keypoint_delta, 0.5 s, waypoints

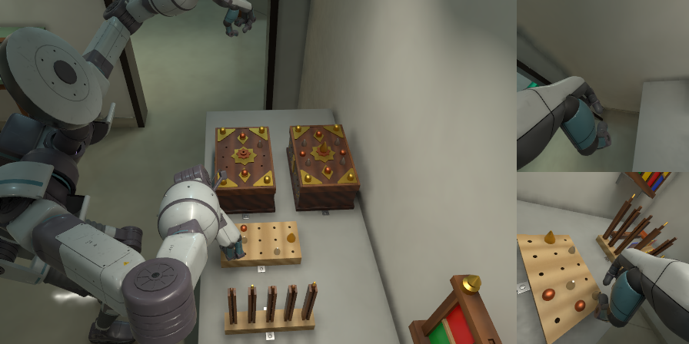R -71 1051 627, 0 100 1, 63 1 -78, 11, tips 24 36 133, 26 80 135, 9 54 93. L -52 755 1363, -1 100 0, -72 -1 -69, 10, tips 24 -37 133, 26 -79 135, 9 -54 93. Base. Camera 1130, 2 74 67, 100 -2 0

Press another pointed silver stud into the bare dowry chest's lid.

R500507499500499500500499500t500499500i500500500m500500500 L500500501497501497503501503t500501500i500500500m500500500 B500500500
